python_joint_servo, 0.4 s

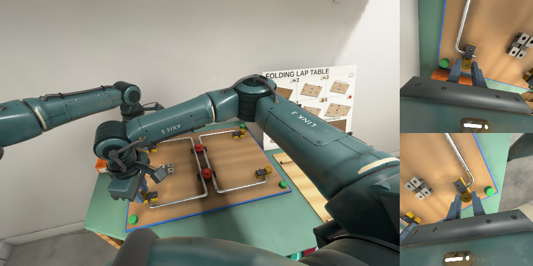R joints 89 5 -97 98 -92 83 -152, 362 59 53, 0 -1 -100, -91 42 0, 24. L joints 93 9 -105 60 100 -79 140, 561 39 53, 0 -1 -100, -100 0 0, 24. Torso joints 331. Base. Head -19 41. Camera 109 -27 467, 71 -24 -66, -32 -95 0
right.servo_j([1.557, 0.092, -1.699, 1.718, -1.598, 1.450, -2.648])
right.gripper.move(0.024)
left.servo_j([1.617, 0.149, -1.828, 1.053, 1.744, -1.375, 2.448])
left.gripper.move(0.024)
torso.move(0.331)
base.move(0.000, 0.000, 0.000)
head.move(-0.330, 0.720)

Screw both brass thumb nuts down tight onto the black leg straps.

right.servo_j([1.543, 0.094, -1.694, 1.712, -1.604, 1.454, -1.872])
right.gripper.move(0.019)
left.servo_j([1.595, 0.152, -1.796, 1.054, 1.708, -1.388, 1.670])
left.gripper.move(0.019)
torso.move(0.334)
